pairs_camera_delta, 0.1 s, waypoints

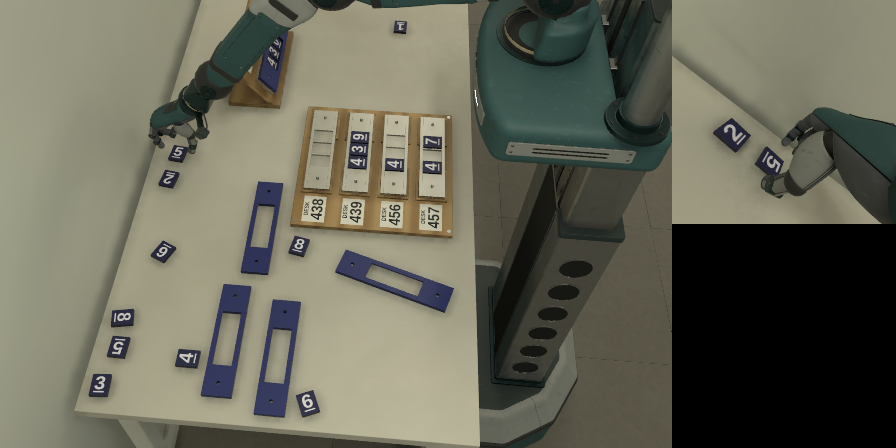R -347 -169 1564, 0 56 83, -98 -17 12, 35, tips 15 12 124, 15 81 125, 6 44 74. Base. Camera 1989, 0 -58 -81

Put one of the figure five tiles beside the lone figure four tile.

position x=+0 y=+7 z=+12 rotation rx=+0.1 ry=+0.0 rz=+0.0 grip=-16 thumb thumb_x=+0 thumb_y=+11 thumb_z=+0 index index_x=+0 index_y=-12 index_z=+0 middle middle_x=+0 middle_y=+0 middle_z=+0 | base forward=+0 left=+0 turn_left=+0.0
